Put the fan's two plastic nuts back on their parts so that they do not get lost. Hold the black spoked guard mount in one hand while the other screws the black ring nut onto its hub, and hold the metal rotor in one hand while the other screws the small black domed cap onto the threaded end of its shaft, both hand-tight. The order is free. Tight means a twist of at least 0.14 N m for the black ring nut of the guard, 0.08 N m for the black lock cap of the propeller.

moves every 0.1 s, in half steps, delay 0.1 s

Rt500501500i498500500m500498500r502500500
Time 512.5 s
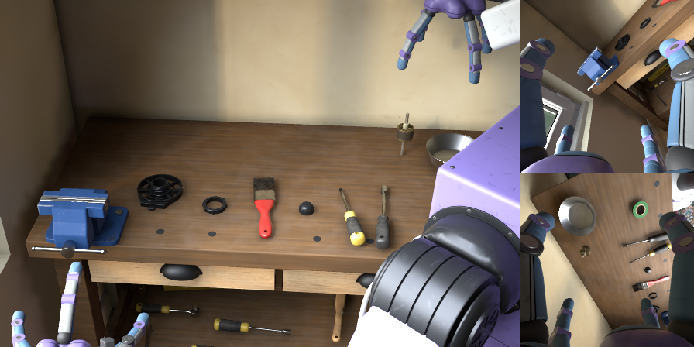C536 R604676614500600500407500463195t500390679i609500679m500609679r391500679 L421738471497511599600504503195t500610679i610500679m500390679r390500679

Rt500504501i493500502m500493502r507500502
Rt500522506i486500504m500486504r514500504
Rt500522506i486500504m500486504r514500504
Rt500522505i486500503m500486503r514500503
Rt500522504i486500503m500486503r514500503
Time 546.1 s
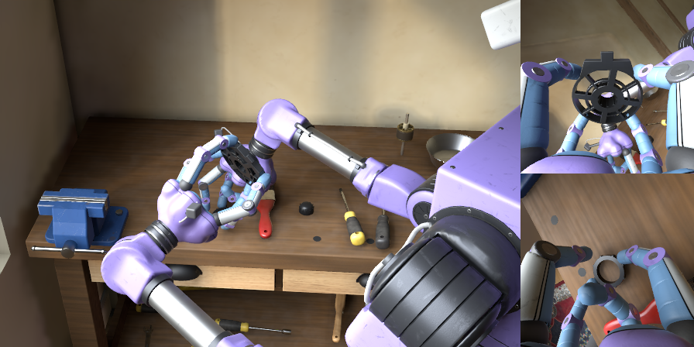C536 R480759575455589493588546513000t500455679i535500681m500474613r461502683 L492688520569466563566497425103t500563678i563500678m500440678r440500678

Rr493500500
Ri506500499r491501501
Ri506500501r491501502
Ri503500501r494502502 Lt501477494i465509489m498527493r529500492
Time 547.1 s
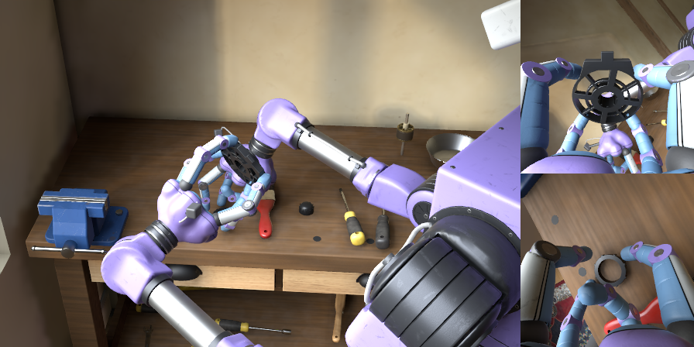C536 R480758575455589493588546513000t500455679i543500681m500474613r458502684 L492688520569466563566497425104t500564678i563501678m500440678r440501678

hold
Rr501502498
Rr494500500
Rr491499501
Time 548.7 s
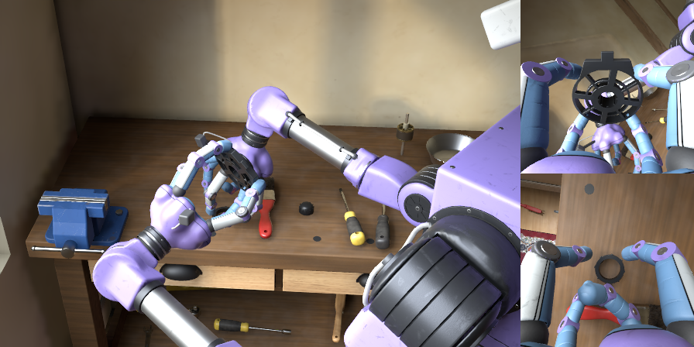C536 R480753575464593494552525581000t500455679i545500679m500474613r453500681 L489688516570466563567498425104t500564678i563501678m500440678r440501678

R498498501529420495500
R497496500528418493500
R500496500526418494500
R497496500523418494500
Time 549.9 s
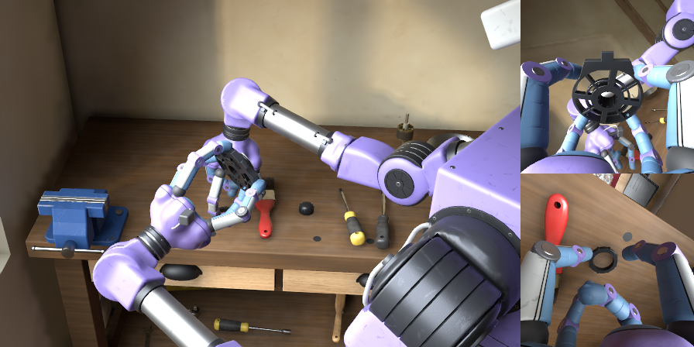C536 R480751576485599497405487529000t500455679i545500679m500474613r456500679 L489688516570466563567498425104t500564678i563501678m500440678r440501678

R497496500511414491500
R498498501508414491500
R497496500507418492500
R497496497507422492500
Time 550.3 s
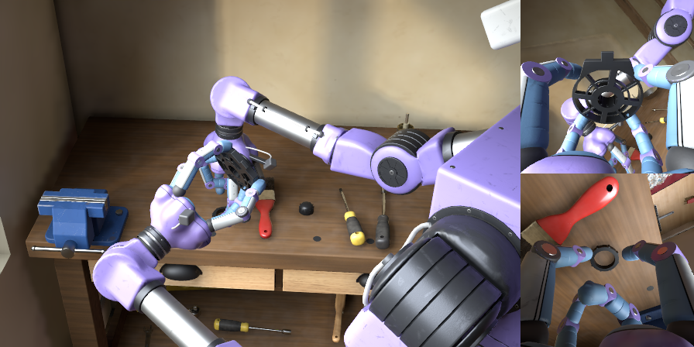C536 R480750576493600498406493467000t500455679i545500679m500474613r456500679 L489688516570466563567498425104t500564678i563501678m500440678r440501678

R497496500505436493500
R497498500503456495500
R499498498502474496500
R499500498500482497500
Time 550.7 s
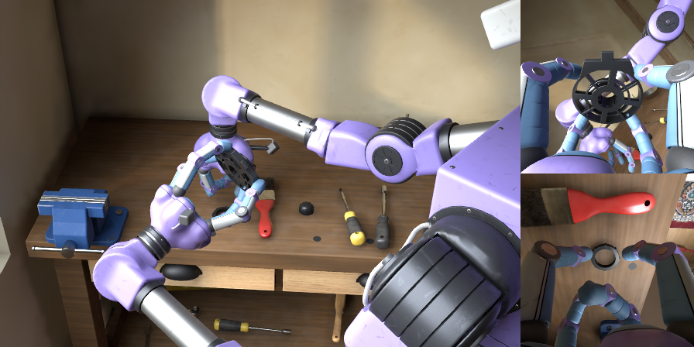C536 R480750576498600500430498428000t500455679i545500679m500474613r456500679 L489688516570466563566498425104t500564678i563501678m500440678r440501678

R497500500500486500500
R499500498500486500500
R499500498502488499500
hold
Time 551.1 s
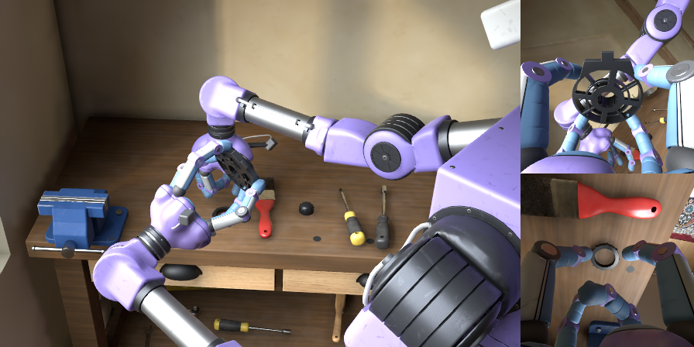C536 R479749575499600500440499420000t500455679i545500679m500474613r456500679 L489688516570466563566498425104t500564678i563501678m500440678r440501678

hold
hold
Rt500498500i502500500m500534548r498500500
Rm500570565
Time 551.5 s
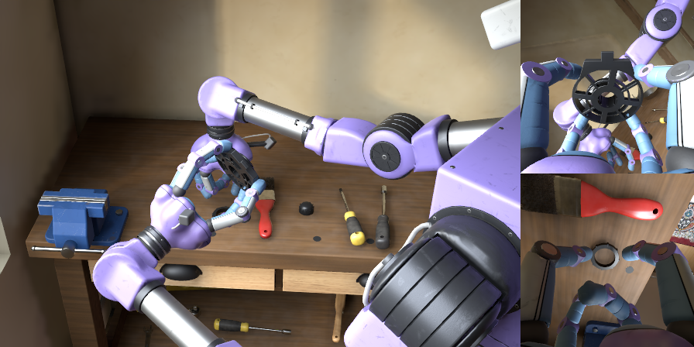C536 R479749575500600500442500419000t500455679i545500679m500475614r456500679 L489688516570466563566498425104t500564678i563501678m500440678r440501678

Rm500567556
hold
Rm500521506
hold
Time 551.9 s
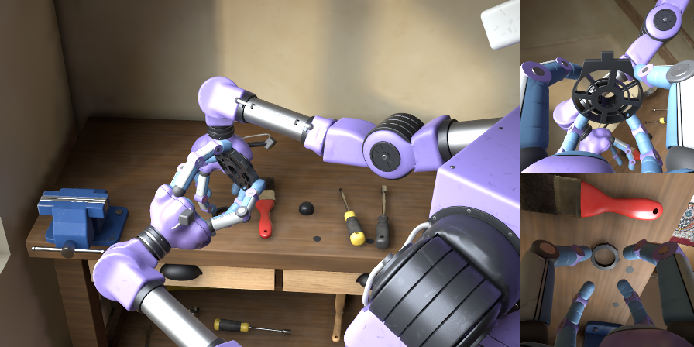C536 R479749575500600500442500419068t500453679i547500679m500541678r454500679 L489688516570466563566498425104t500564678i563501678m500440678r440501678

R501508502
R502526506 Lt501476494i464509489m497525494r528500493
R503540507
R501542507
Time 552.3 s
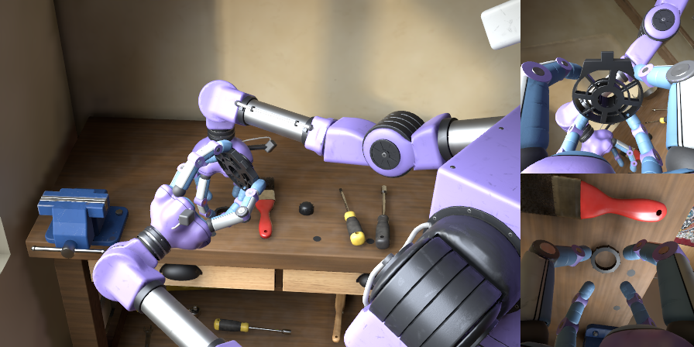C536 R480753576500600500442500419074t500453679i547500679m500546679r454500679 L489688516570466563567498425104t500564678i563501678m500440678r439501678

R499536506
R500528503
R501516502
R498506501
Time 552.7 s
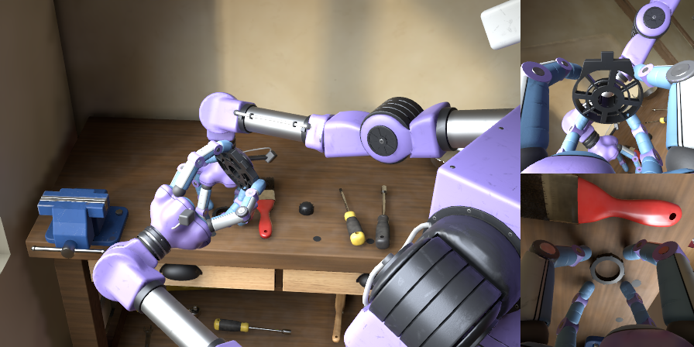C536 R480760577500600500442500419074t500453679i547500679m500546679r454500679 L489688516570466563567498425104t500564678i563501678m500440678r439501678

hold
hold
hold
Rt500512500i488500500m500489500r512500500
hold
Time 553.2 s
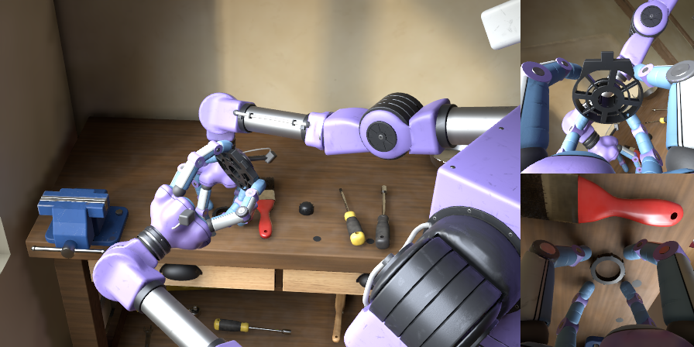C536 R480760577500600500442500419074t500453679i547500679m500546679r454500679 L489688516570466563566498425104t500564678i563501678m500440678r439501678

Rt500513500i488500500m500488500r512500500
Rt500506500i494500500m500495500r506500500
Rt500505498i494500498m500494498r506500498
Rt500513493i481500491m500481491r518500491
Rt500521489i469500484m500469484r530499484 Lt501476494i464510488m498525494
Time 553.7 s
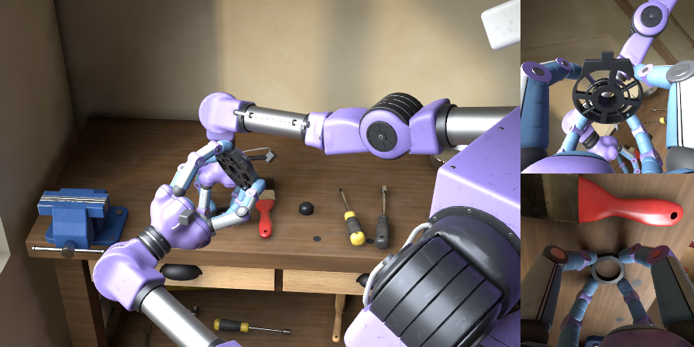C536 R479760577500600500442500419054t500464680i538500680m500538680r464501680 L489688516570466563566498425104t500564678i563501678m500440678r439501678

Rt500523488i467500482m500466482r533499482
Rm500467483
Ri468500483r532500483
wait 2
R503490497500496500500
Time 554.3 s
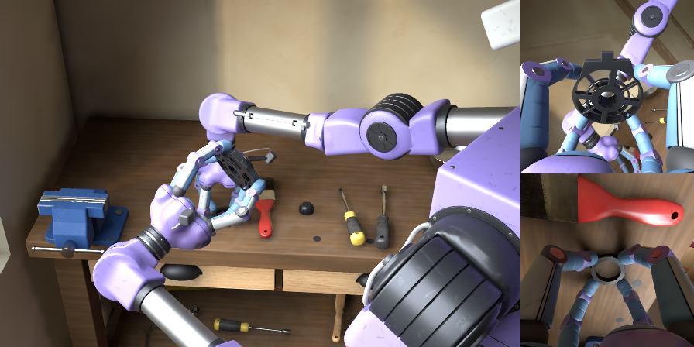C536 R479760577500600500442500419051t500466678i536500678m500537678r465500678 L489688516570466563566498425104t500564678i563501678m500440678r439501678

R506478498498494501500
R508466494498488504500
R509458495498480507500
R512450493497472513500
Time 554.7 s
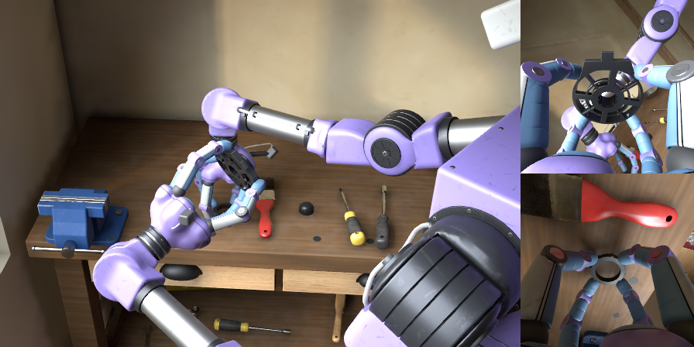C536 R480756576498600500446499416051t500466678i536500678m500537678r465500678 L489688516570466563566498425104t500564678i563501678m500440678r439501678

R516440495497464518500
R521432491498456522500
R525424490499448527500
R530418489501440533500
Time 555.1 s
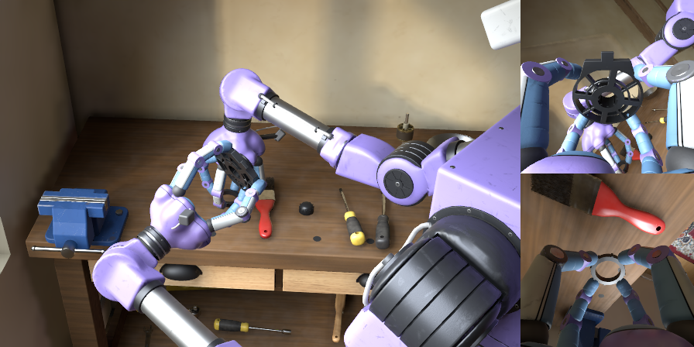C536 R483744575486599497469492405051t500466678i536500678m500537678r465500678 L489688516570466563566498425104t500564678i563501678m500440678r439501678

R536416487504432537500
R541416485509426539500
R546420484513424541500
R548422487514424543500
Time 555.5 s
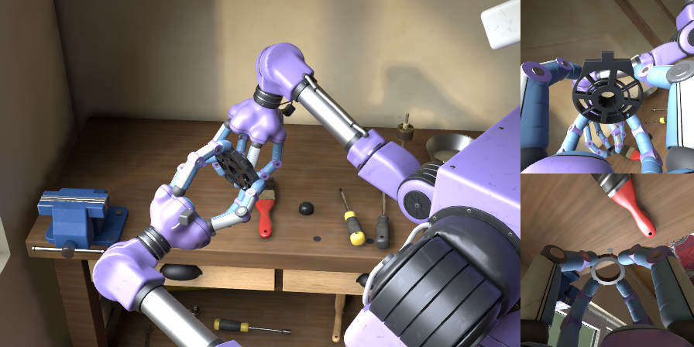C536 R490726572464593489517495402051t500466678i536500678m500537678r465500678 L489688516570466563566498425104t500564678i563501678m500440678r439501678

R553424486515426544500
R556424483518428547500 Lt501476494i465510488m499524494
R562422481520430551500
R566418480520432553500
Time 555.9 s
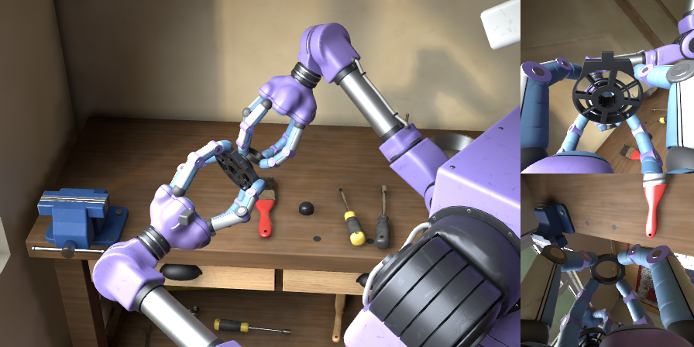C536 R500709568445580477562521425051t500466678i536500678m500537678r465500678 L489688516570466563566498425104t500564678i563501678m500440678r439501678

R572412478518434555500
R575408475517438556500 L503498503
R569404465514444556500 L512498518499500498500
R554412452513448554500 L524500540
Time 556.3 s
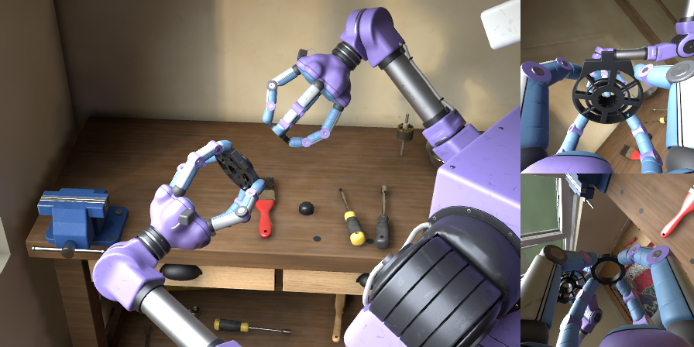C536 R514691562433562459574557464051t500466678i536500678m500537678r465500678 L489688516570466563567498425104t500564678i563501678m500440678r439501678

R511448434512454550500 L536500558497500497500
R468486425507462543500i469499484m501467483r532501483 L541500564496502495500
R449510433503476529500 L535500556495502497500
R454518452500488516500 L527500543496500498500
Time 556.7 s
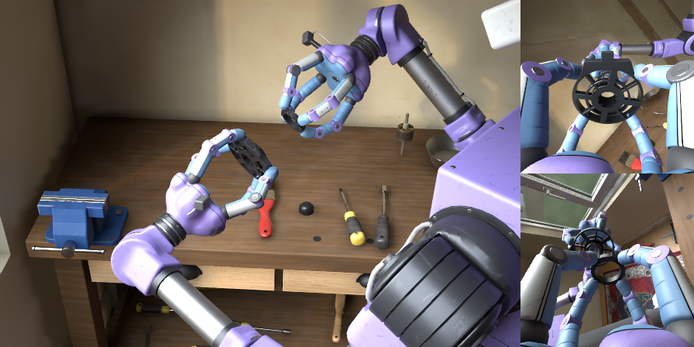C536 R517679549431542441556582493051t500466678i536500678m500537678r465500678 L496688527569465563566495425104t500564678i563501678m500440678r439501678

R466518468499494506500 L515498522
R475514479 L505500506
R487506490500500500500
hold
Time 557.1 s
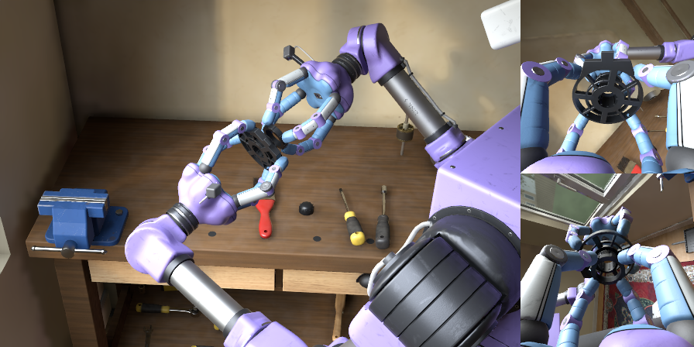C536 R510682541432538437551586496051t500466678i536500678m500537678r465501678 L500687532569466564566493425104t500564678i563501678m500440678r439501678

hold
R500500500
hold
R497496497505500493500
R492490491515500483500
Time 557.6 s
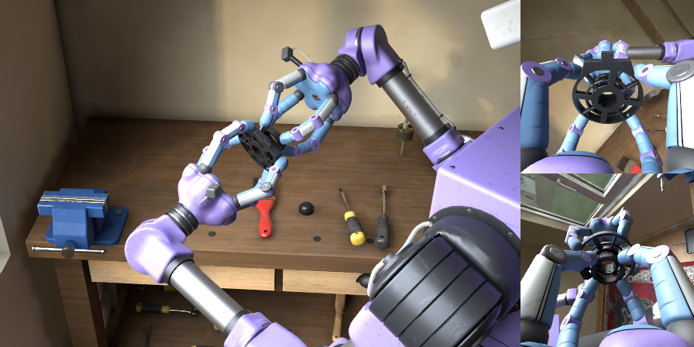C536 R509682540432537437551586496051t500466678i536500678m500537678r465501678 L500688532569466564566493425104t500564678i563501678m500440678r439501678

R490488490519500479500 L500500500508496507500
R491492492516500485500 L500500500523488522500
R495500497509500492500 L500500500535482534500
R497506497 L500498500539480535500
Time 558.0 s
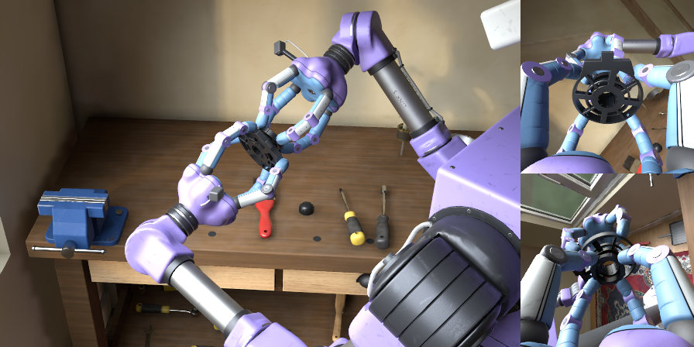C536 R508681539437551442560580505051t500466678i536500678m500537678r465501678 L500688532569466564569503427104t500564678i563501678m500440678r439501678

R500508500500500500500 L500500500539478535500
R503510503498500501500 L502500499539478535500
R503510503494500505500 L500498497539480535500
R502508499490500510500 L500498500539480535500
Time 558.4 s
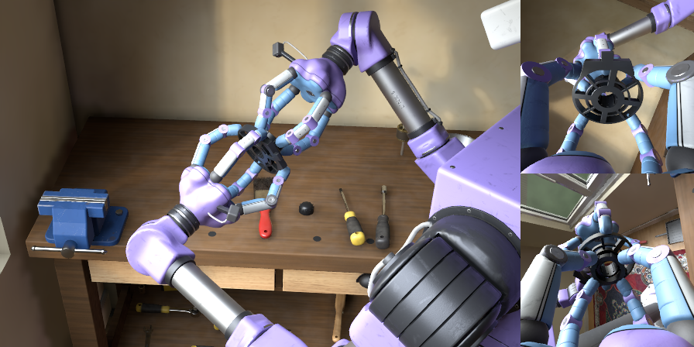C536 R508683539437552443561579506051t500466678i536500678m500537678r465501678 L500688532568466565573541445104t500564678i563501678m500440678r439501678

R500508500487500513500 L500498500539480535500
R500506500487500513500 L502498499539480535500
R499504498490500510500 L500500500539478535500
R497504500493500508500i468501484m500467482r532500482 L502500499540478534500
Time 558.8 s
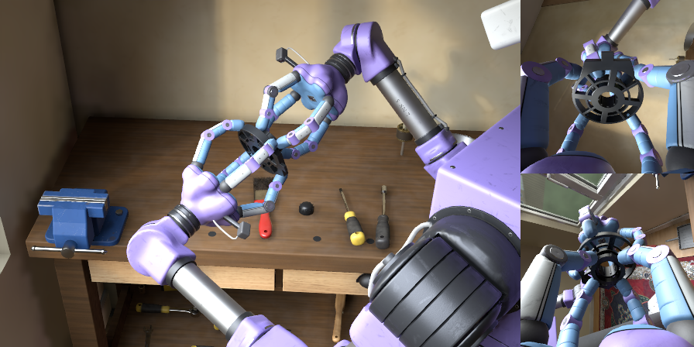C536 R507683539433542439554584499051t500466678i536500678m500537678r465501678 L500687532568465565564571471104t500564678i563501678m500441678r439501678

R497502500495500507500 L502500499531484526500
L500500500516492513500
Lt501476494i465511489r527500493
hold
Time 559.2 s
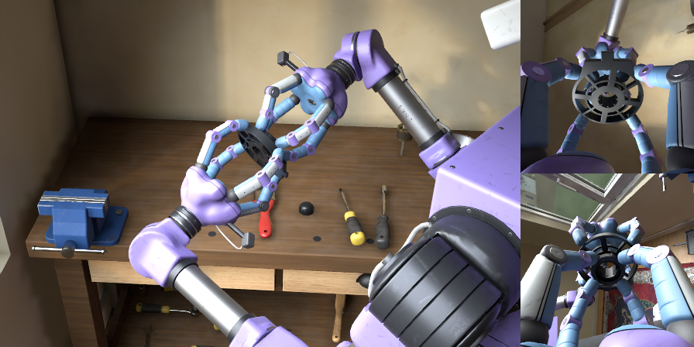C536 R507684538432537437550586496051t500466678i536500678m500537678r465501678 L500687532567464565551586496104t500564678i563501678m500441678r439501678

hold
R497500497
R496502495
R495502494
R496502495496502495500 L500500500503500503500
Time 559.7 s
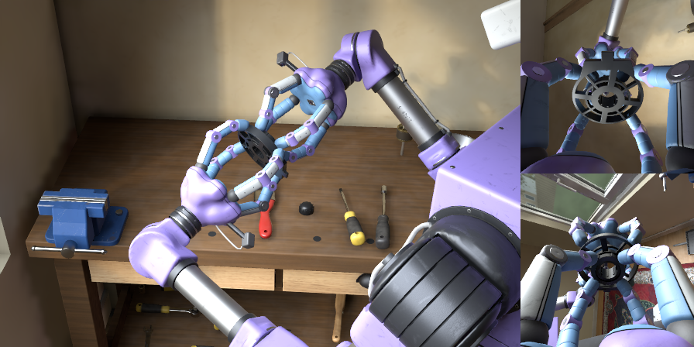C536 R507684538431537437550586496051t500466678i536500678m500537678r465501678 L500687532567464565551586495104t500564678i563501678m500441678r439501678

R497502497474514474500 L500500500515492516500
R497502500448528452500 L500500500531482529500
R497500500435536442500 L503500500539478535500
R497500500433536439500 L503500500540478537500
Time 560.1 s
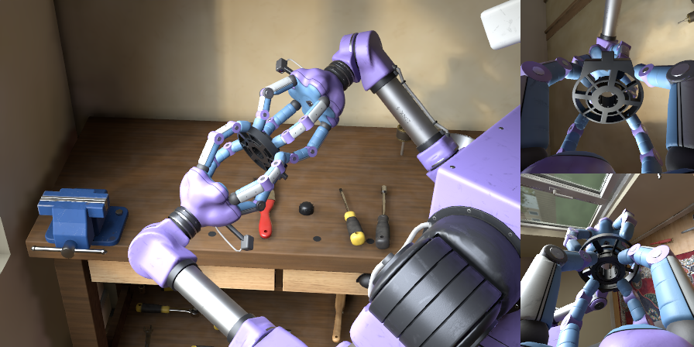C536 R506684537432537437563574475051t500466678i537500678m501537678r466501678 L500688532567464565542591508104t500564678i563501678m500441678r439501678

R500502500434536437500 L503500500540478537500
R497502500435536439500 L501500502540478537500
R499502498434536440500 L501500502537478537500
R500502500433536439500 L501500502537478537500
